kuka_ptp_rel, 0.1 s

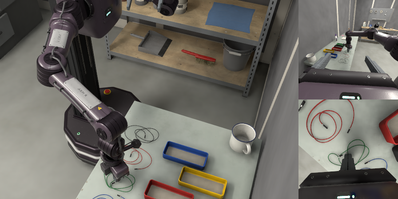R joints 94 72 -108 56 -79 9 -164, 442 -620 12, 0 0 -100, 85 -53 0, 0. L joints 44 14 -15 144 -84 -15 -82, 321 -78 354, 23 -95 -21, -97 -23 -4, 110. Torso joints 643. Camera 782 -1114 1066, -26 62 -74, 92 38 -1

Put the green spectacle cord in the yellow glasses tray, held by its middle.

R: PTP_REL {A1 2.89, A2 2.32, A3 -0.61, A4 4.01, A5 -0.20, A6 -2.45, A7 2.18}
L: PTP_REL {A1 -0.03, A2 0.03, A3 0.09, A4 0.13, A5 -0.03, A6 0.06, A7 0.07}
